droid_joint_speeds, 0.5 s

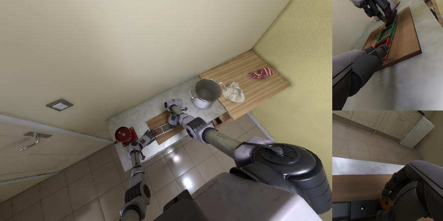R joints 27 0 33 25 -88 -144, 379 -222 50, 1 1 -100, -72 70 0, 27, tips 15 26 125, 22 68 125, 5 68 125, -11 40 66, -27 38 59. L joints 9 -9 47 48 -47 -99, 374 45 -8, 7 -14 -99, -37 91 -15, 29, tips 55 -104 74, 30 -143 97, 5 -153 102, -20 -144 97, -44 -120 88. Torso joints 778. Base. Head -32 69. Camera 208 -30 1006, 31 -19 -93, -53 -85 0

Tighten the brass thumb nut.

[0.00, 0.00, 0.00, 0.00, 0.00, 0.00, 0.72, 0.000, 0.000, 0.000, 0.000, 0.000, 0.000, 0.000, 0.000, 0.000, 0.000, 0.000, 0.000, 0.000, 0.000, 0.000, 0.00, 0.00, 0.00, 0.00, 0.00, 0.00, 0.85, 0.000, 0.000, 0.000, 0.000, 0.000, 0.000, 0.000, 0.000, 0.000, 0.000, 0.000, 0.000, 0.000, 0.000, 0.000, 0.000, 0.000, 0.000, 0.000, 0.00, 0.00]
